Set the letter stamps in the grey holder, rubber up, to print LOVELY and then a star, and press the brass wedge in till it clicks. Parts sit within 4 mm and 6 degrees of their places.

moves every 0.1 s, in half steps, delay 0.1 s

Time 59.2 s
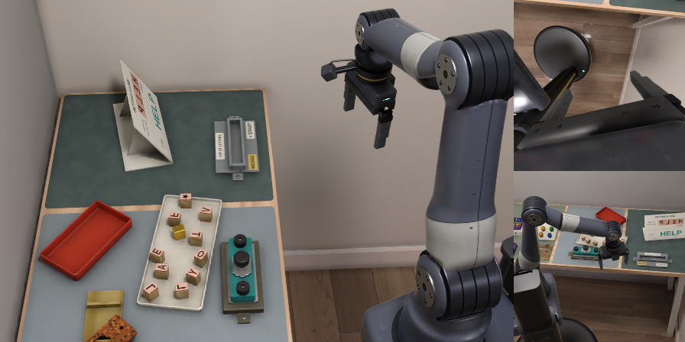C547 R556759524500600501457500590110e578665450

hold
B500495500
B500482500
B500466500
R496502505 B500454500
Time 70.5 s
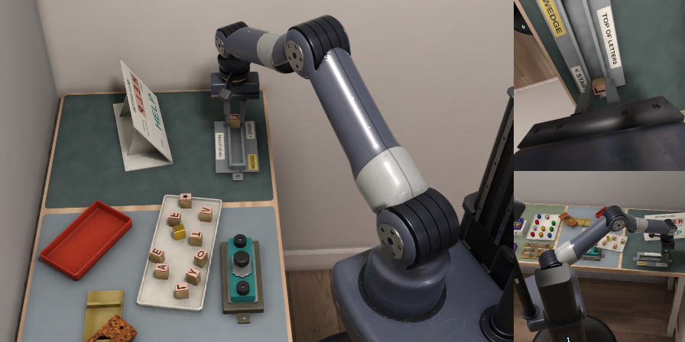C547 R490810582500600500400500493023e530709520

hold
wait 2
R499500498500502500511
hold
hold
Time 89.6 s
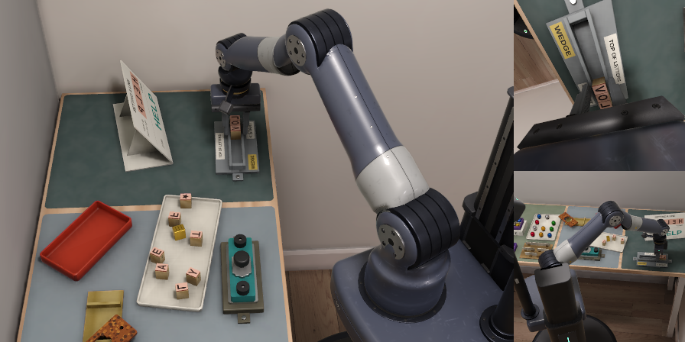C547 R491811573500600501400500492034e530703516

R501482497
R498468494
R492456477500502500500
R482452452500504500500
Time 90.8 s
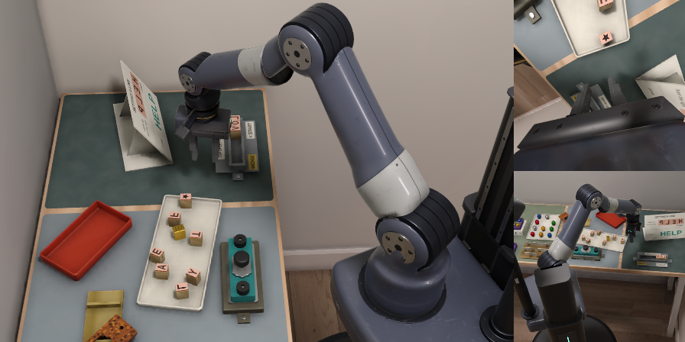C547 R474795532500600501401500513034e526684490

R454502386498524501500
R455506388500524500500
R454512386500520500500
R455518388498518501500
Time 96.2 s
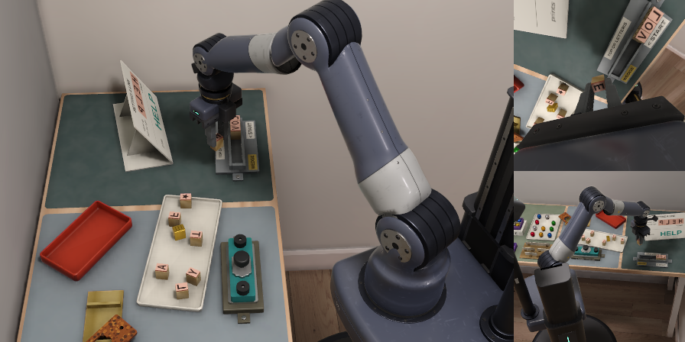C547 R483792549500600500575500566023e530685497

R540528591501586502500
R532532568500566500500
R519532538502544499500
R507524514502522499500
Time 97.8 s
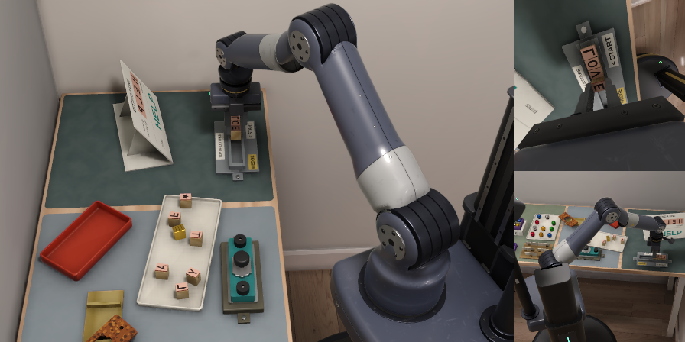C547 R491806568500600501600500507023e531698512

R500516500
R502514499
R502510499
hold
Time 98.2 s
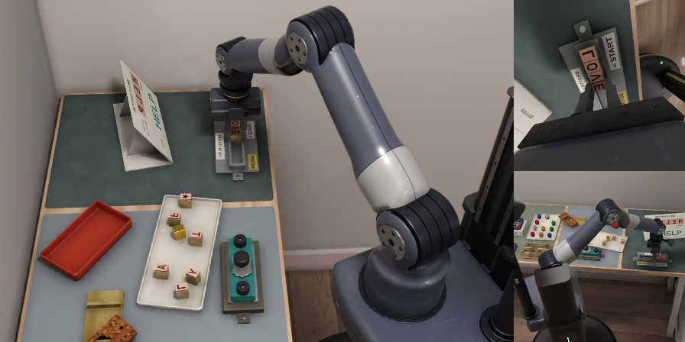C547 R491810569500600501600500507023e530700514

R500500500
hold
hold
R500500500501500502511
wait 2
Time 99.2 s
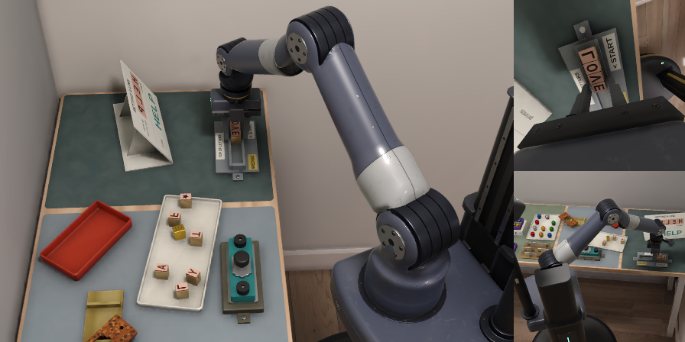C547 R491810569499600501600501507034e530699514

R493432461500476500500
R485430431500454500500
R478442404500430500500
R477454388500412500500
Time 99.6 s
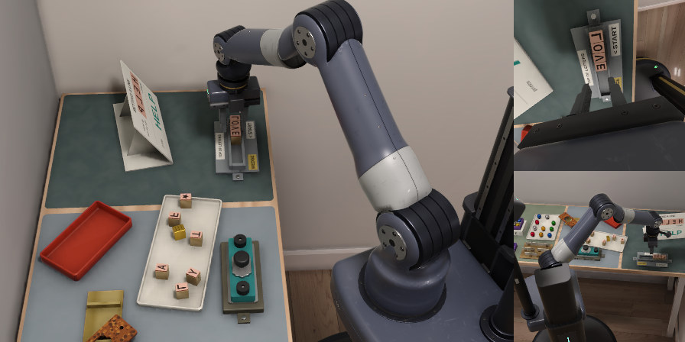C547 R489797561499600501596501526034e532690505

R475464381500402500500
R474474380500398500500
R475482377500396500500
R475488377500394500500
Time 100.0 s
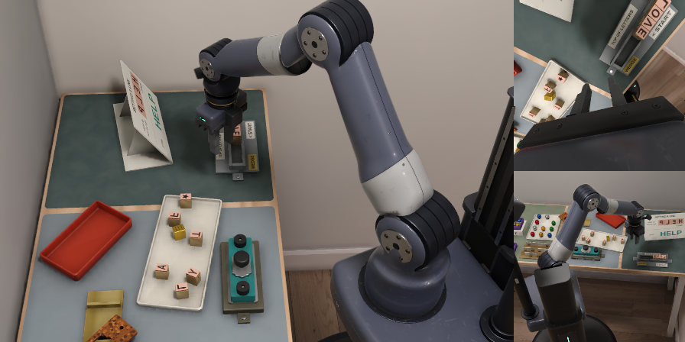C547 R484789535499600501555500583034e533679489

R473492378500396500500
R473498378500396500500
R474504375499394498500
R474508375499394498500
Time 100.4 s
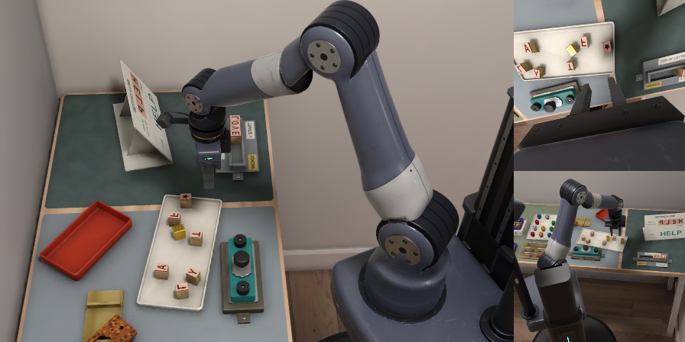C547 R478787509498600501479499598034e534673476

R474514380498396501500
R475522381498396501500
R474532383500396500500
R476542393499402498500
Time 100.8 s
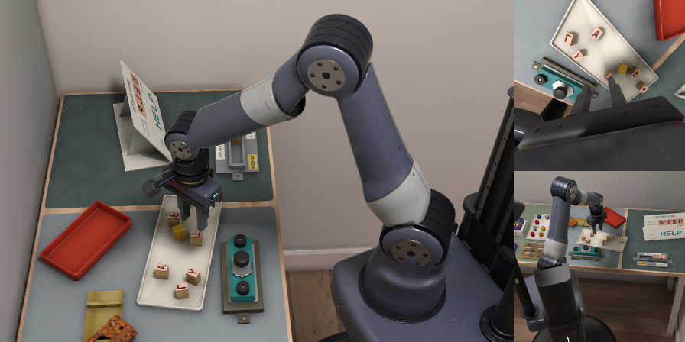C547 R472790482499600500415499553034e530672465

R482552413499414498500
R487554441498434501500
R493546468498458501500
R498530489498476501500
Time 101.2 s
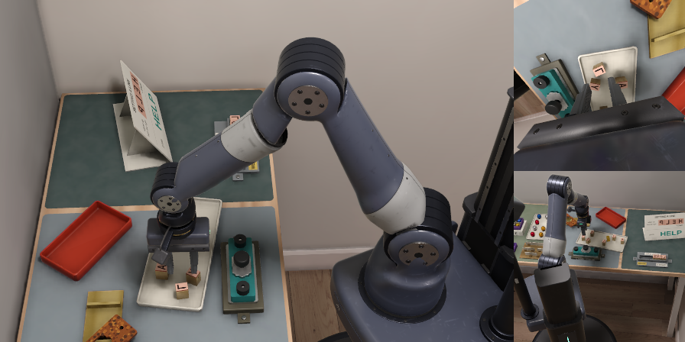C547 R468801462500600500400500491034e521677457

hold
R501500502
hold
hold
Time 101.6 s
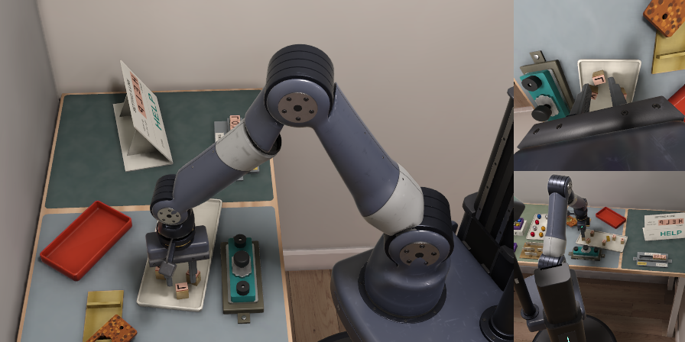C547 R467805461500600500402500480034e518679457

R502508499
R502518499502502499500
R502524499
R500524500
R500518500
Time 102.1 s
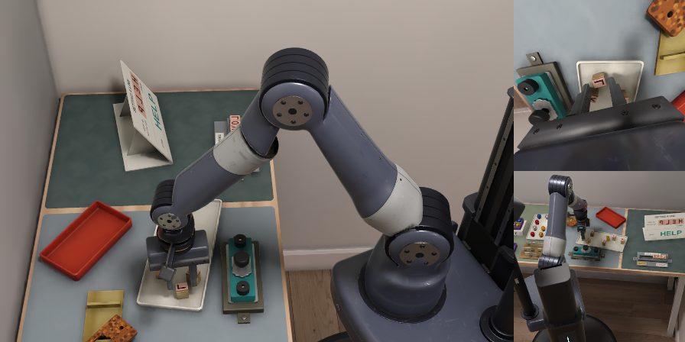C547 R468809460500600500402500481034e516681457

R500512500
hold
hold
hold
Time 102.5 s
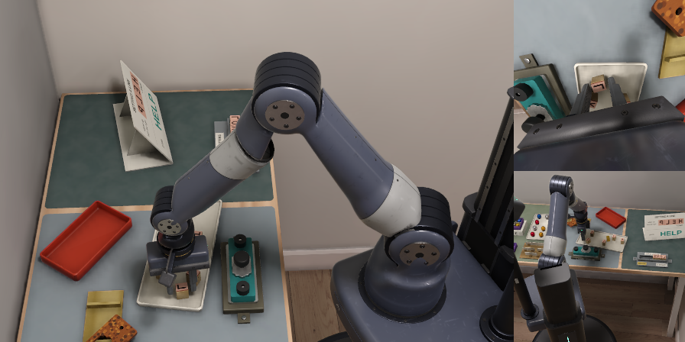C547 R467812460500600500402500481034e514683457

R503500501500500500482
hold
hold
R500498500
hold
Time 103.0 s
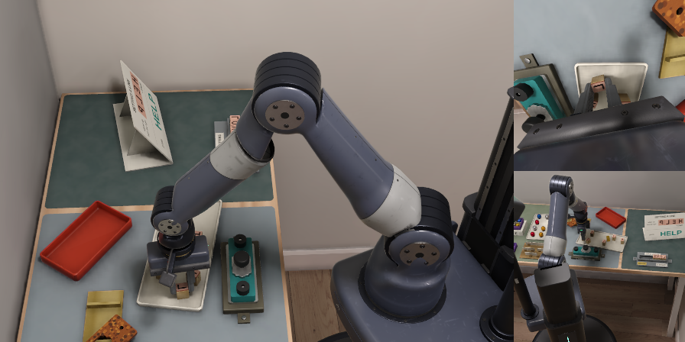C547 R468812460500600500402501481023e514683457

hold
R501490502500500500490
R501474502
R502454503500502500500
R504434509500508500500
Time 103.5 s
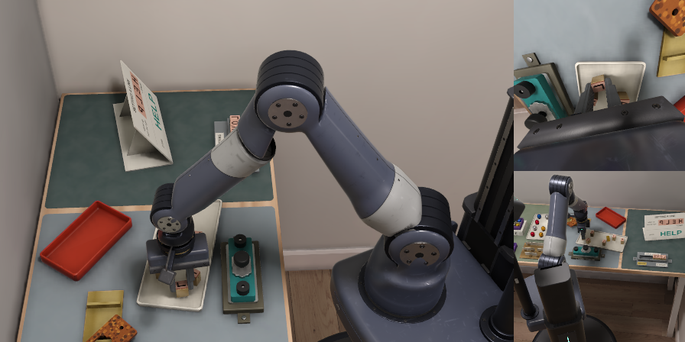C547 R467809460500600500402501481023e516681457

R508426533500522500500
R517430564500540500500
R522440586500562500500
R523454598500582500500
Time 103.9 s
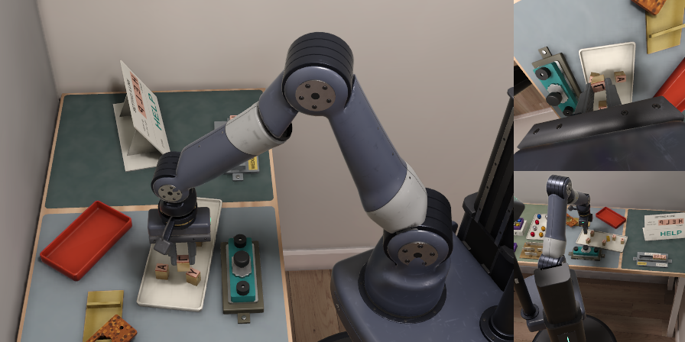C547 R469794468500600500400500498023e526674460

R525466604502594499500
R527476607502596499500
R526480610502598499500
R526486613502600499500
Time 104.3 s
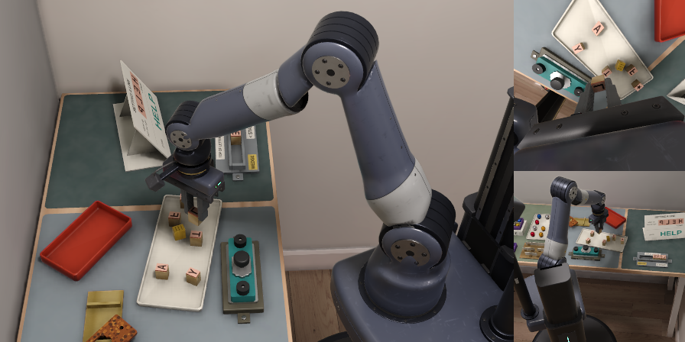C547 R475786491500600500421500561023e533671468

R526492610502598499500
R526496610502600499500
R526500610502600499500
R526504613500600500500
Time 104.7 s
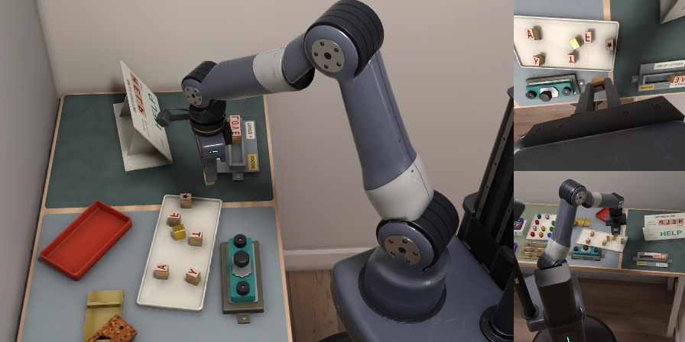C547 R480784515500600500485500599023e535673478

R525510609500598500500
R525516609502598499500
R525524609502600499500
R525532604502598499500
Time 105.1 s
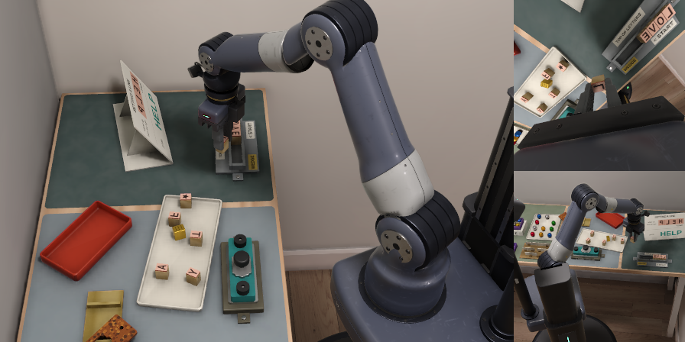C547 R486786540500600499557501582023e534679491

R523542591502592499500
R518550573502580499500
R511550548503562501500
R506540523503540501500
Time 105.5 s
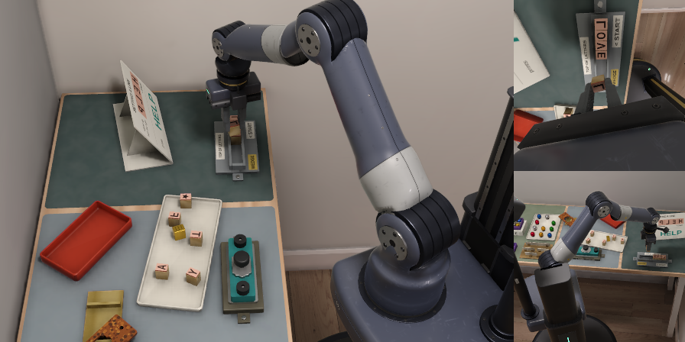C547 R491795560500600499596500527023e533689505

R503524505502522499500
R500510500500508500500
R499500498
hold
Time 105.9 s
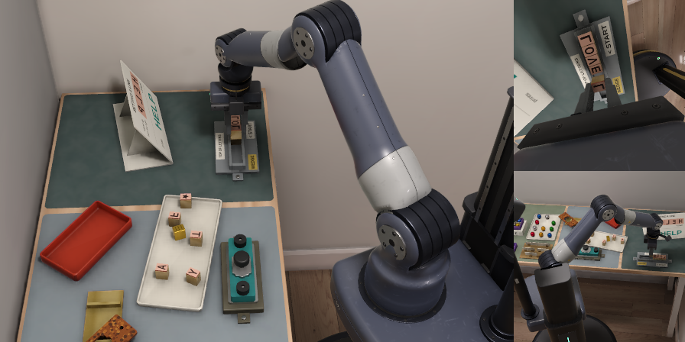C547 R491801564500600500600500507023e532693509

hold
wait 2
R499498496
hold
hold
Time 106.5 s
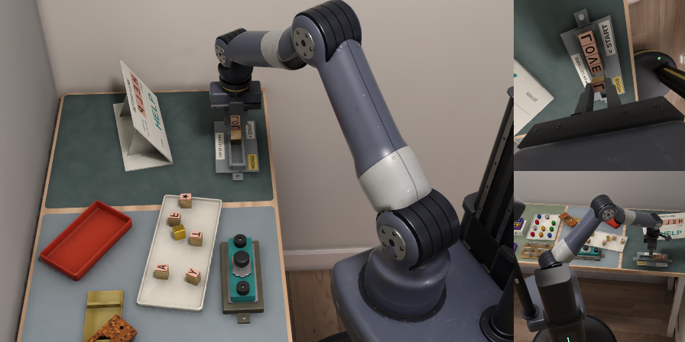C547 R491801563500600499600500507023e532693509

hold
R503506501503500501500
R503512501
R503518501503500501500
R500520500
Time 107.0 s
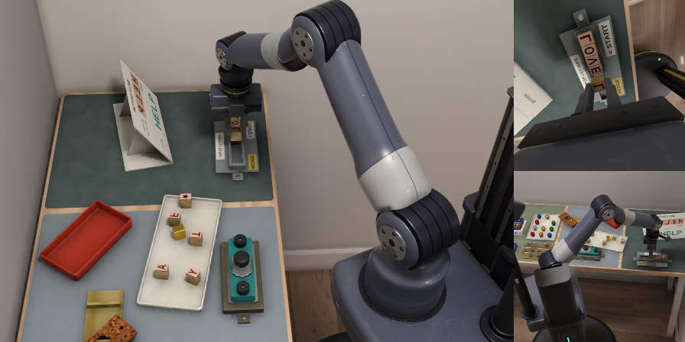C547 R491803564500600501600500507023e532693509

R500520500
R500518500
R500516500
R500516500
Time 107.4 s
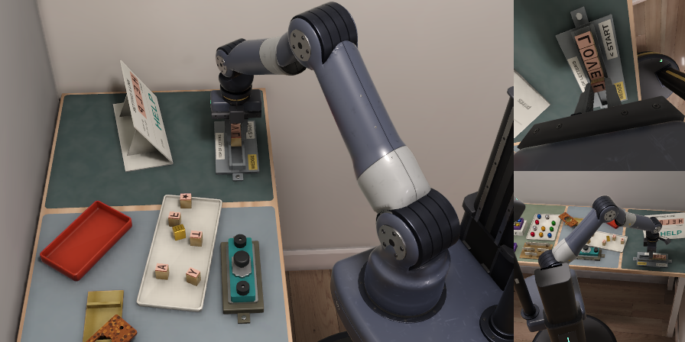C547 R491808564500600501600500507023e531695510

R500514500
R502510499
hold
hold
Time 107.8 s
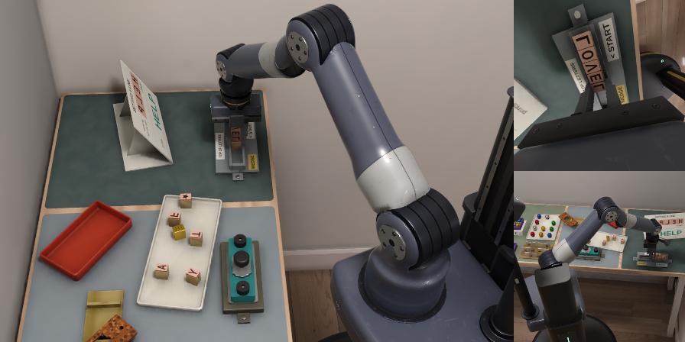C547 R491810564500600501600500507023e530697511

hold
R500498500500500500511
hold
hold
R501500497
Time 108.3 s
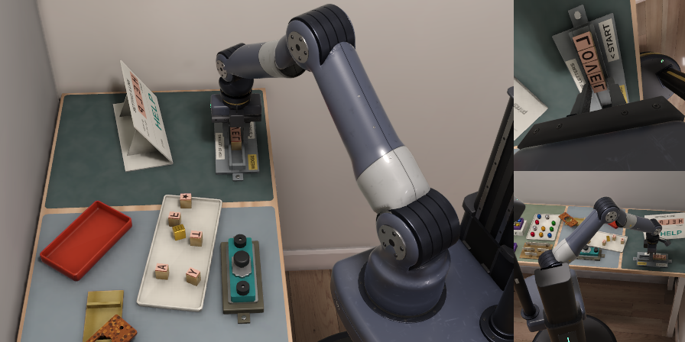C547 R491810564500600501600500507034e530697511

R501490497
R501474497
R499450491500496500500
R497426481500488500500
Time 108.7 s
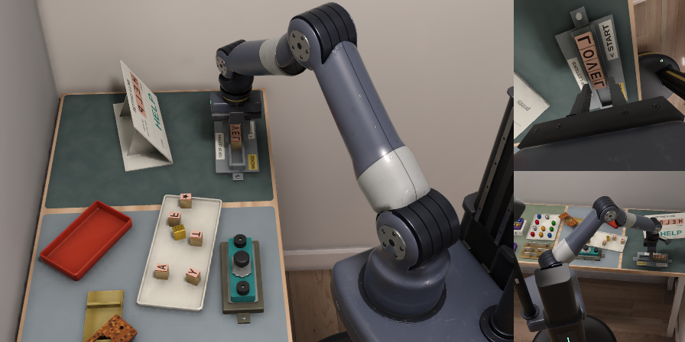C547 R491807564499600501600500507034e530696511

R492412457500476500500
R488410429500462500500
R482422406500446500500
R479436394500432500500
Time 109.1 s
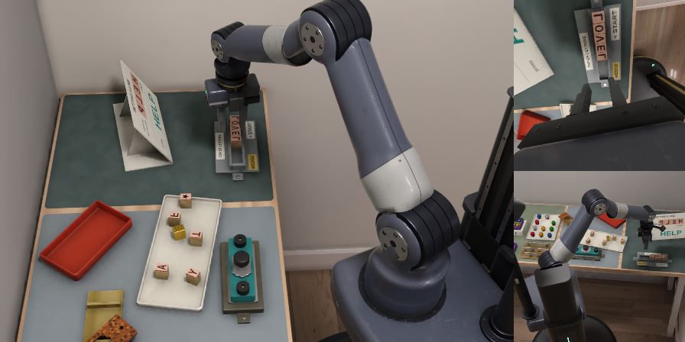C547 R489788552499600502595500530034e534684500

R479454386500420500500
R477468380499408498500
R476480379499400498500
R475488374500394500500
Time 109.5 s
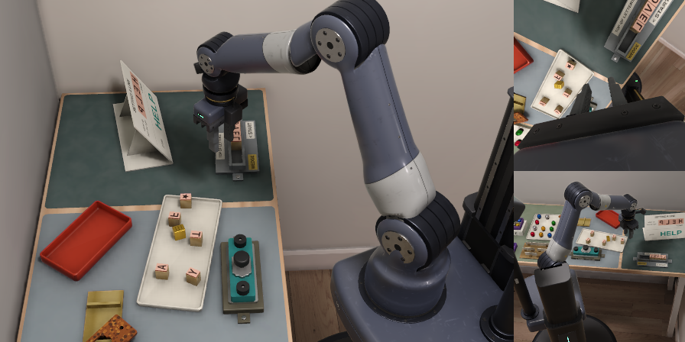C547 R484779527499600501558499581034e538674483

R477496373500394500500
R477506378499396498500
R476518379499396498500
R477530380497400499500
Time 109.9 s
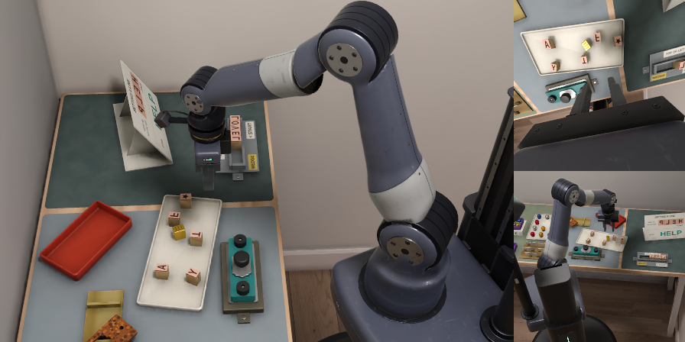C547 R479779500499600501482499598034e539669471

R478544385497406499500
R479558394499418498500
R482572409500432500500
R490582435498448501500
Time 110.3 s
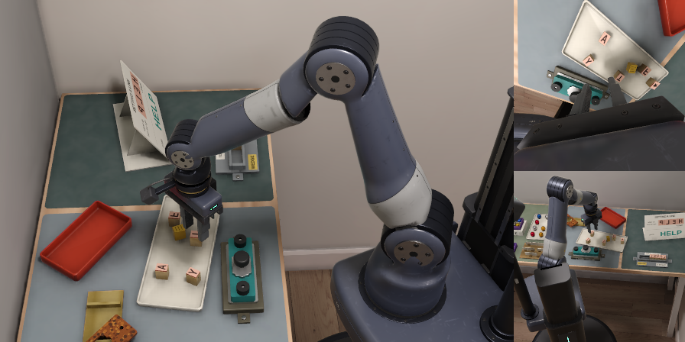C547 R474790475500600501424500565034e533671463

R493576461497462499500
R496556483500476500500
R498532494500488500500
R502512499498496501500
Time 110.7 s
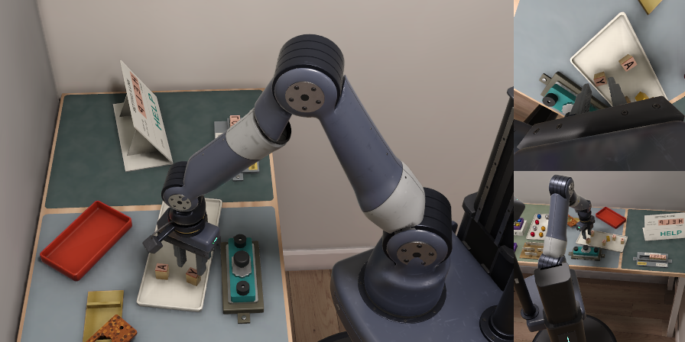C547 R472804467500600501410500544034e522677460

hold
hold
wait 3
R502500503
hold
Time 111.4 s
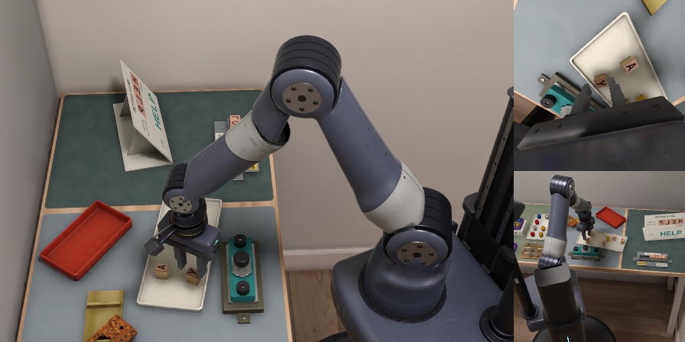C547 R472805467500600500410500543034e521678461

hold
R500498500
hold
R500500500
R500508500
R498518501
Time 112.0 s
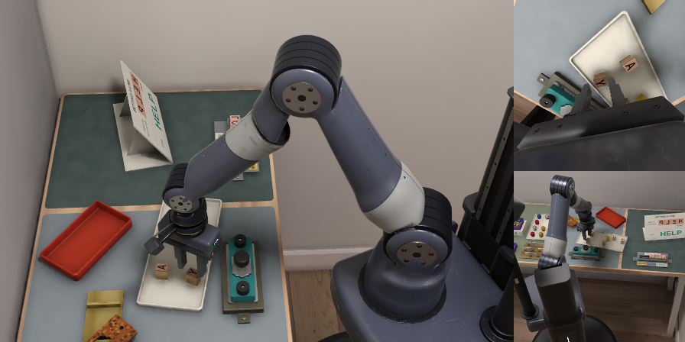C547 R472806468500600500410500543034e521678461

R498522501
R501522502
R503518501
R502512499
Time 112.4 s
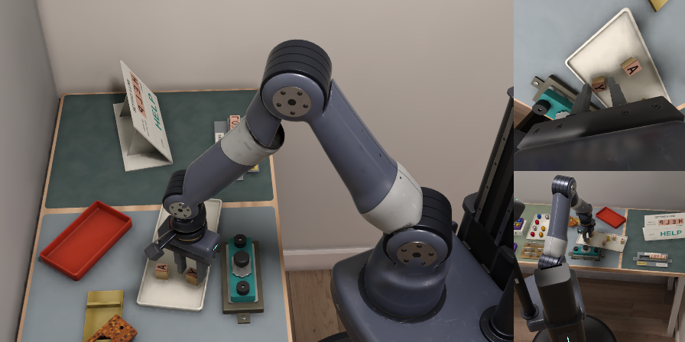C547 R472810468500600500410500543034e517680461

hold
R500500500
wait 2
R503498501500500500482
hold
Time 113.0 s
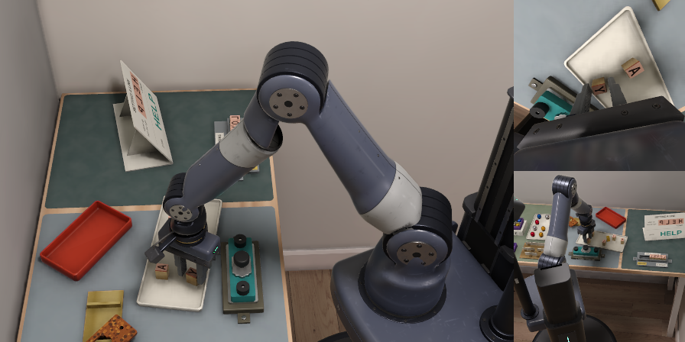C547 R472812468500600500410500543033e516681461

R500500500
R500500500
R500492500
R500476500
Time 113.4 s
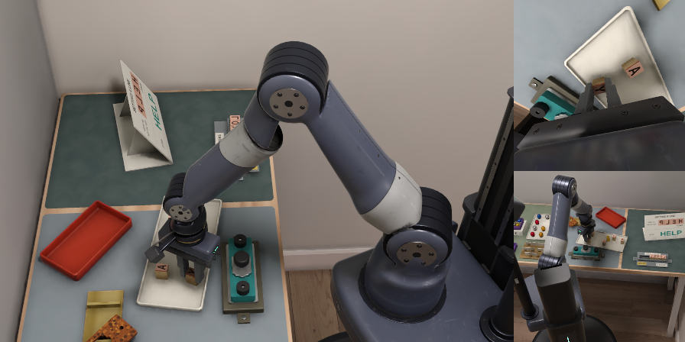C547 R472811468500600500410500543023e516681461

R502450503500500500490
R503422508
R507404524500496500500
R513402551500494500500
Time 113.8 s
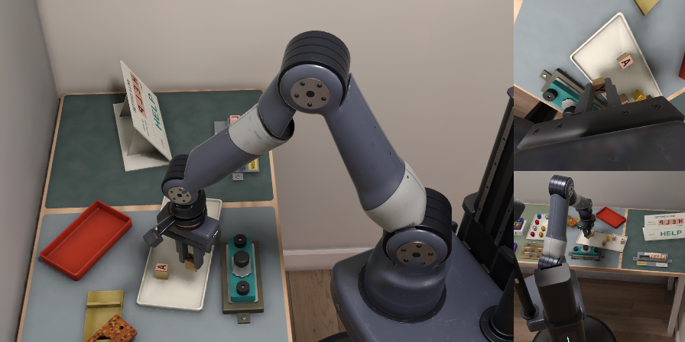C547 R472798469500600500410500543023e524676461

R517410578500492500500
R521426595500490500500
R524444607502486499500
R524460614502482499500
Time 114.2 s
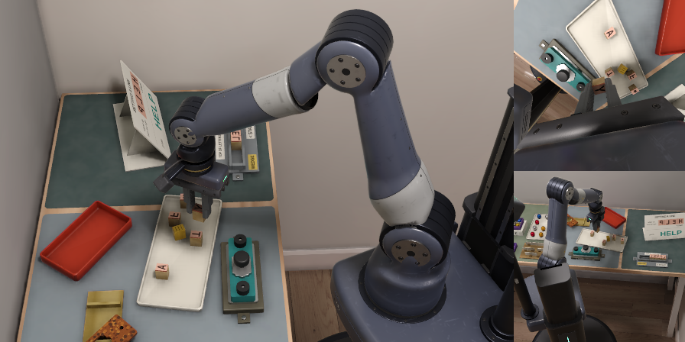C547 R476780487499600500407500536023e538669464

R526472620500480500500
R527484622500478500500
R526494620502478499500
R526504620502478499500
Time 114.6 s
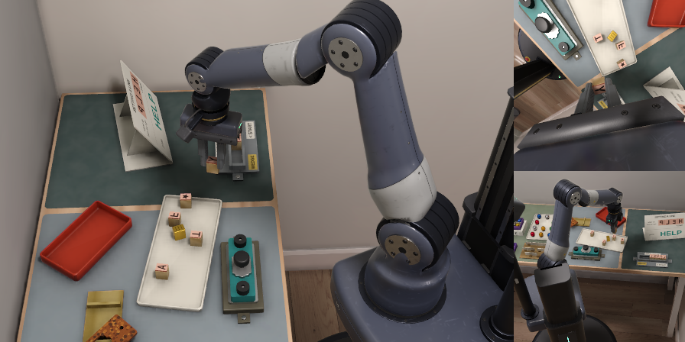C547 R482774514500600499402500521023e541669473

R526516620500480500500
R527528622501480502500
R524542614503480501500
R523560605503482501500
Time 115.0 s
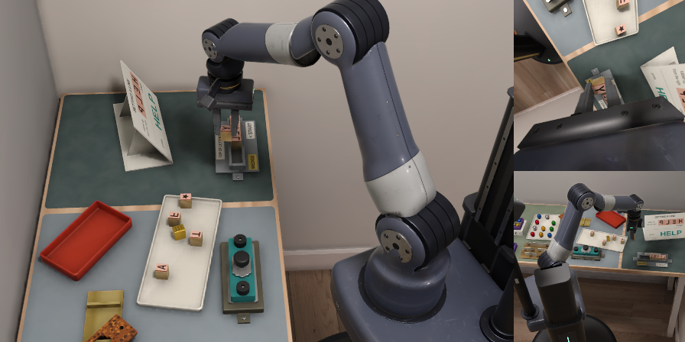C547 R488779540500600499400500505023e538675487

R518574587500484500500
R513584566500488500500
R509576538503492501500
R503556515503496501500
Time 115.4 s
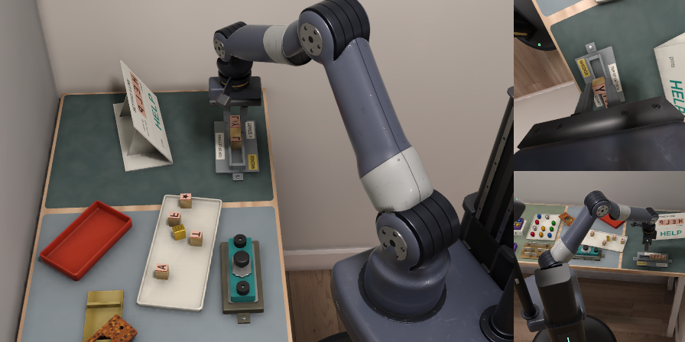C547 R491795558500600499400500495023e534686503

R501532502
R499514498
R501502497
hold
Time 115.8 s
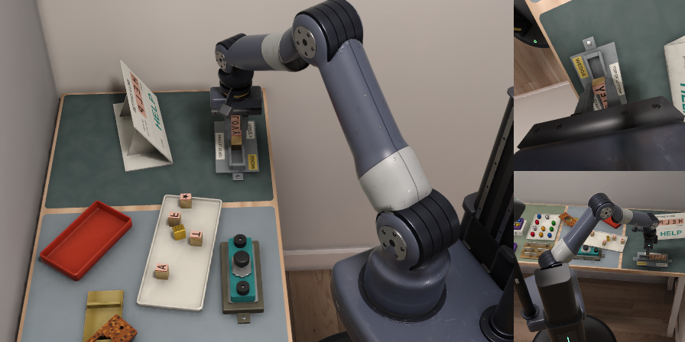C547 R491801559500600500400500493023e532691506

hold
hold
R499498498500498500500
R499498496
hold
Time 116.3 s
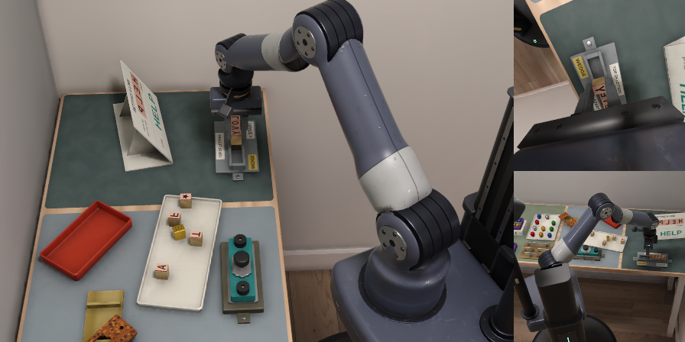C547 R491801559500600500400500493023e532691506

hold
hold
R501504502501500502500
R502512503
R503518501501500502500
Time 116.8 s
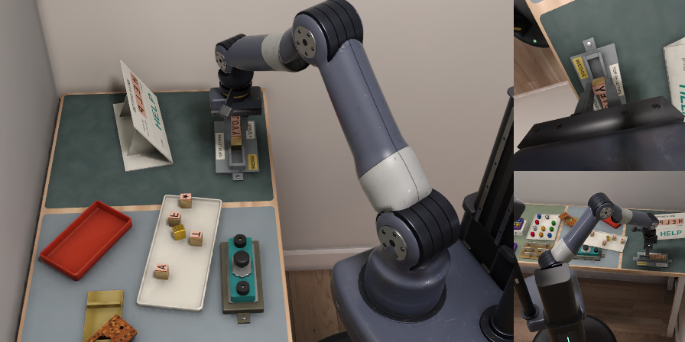C547 R491801559500600500400500493023e532691506

R502520499
R502520499
R500520500
R500518500
